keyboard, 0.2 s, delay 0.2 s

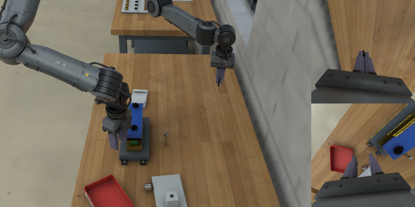R -108 820 832, 0 100 0, 54 0 84, 36. L 293 820 1223, 0 100 0, -99 0 15, 5. Base. Camera 963, 1 62 79, 100 -2 0

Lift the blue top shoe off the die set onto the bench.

L> x5 B 0 0 0.4
